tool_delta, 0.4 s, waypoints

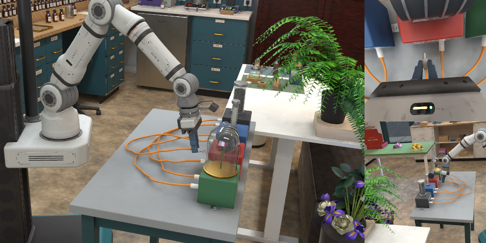R 82 625 1339, 21 98 -6, -24 -1 -97, 12. Camera 687, 2 37 93, 100 -6 0

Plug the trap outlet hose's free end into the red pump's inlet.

R509490519501500499488
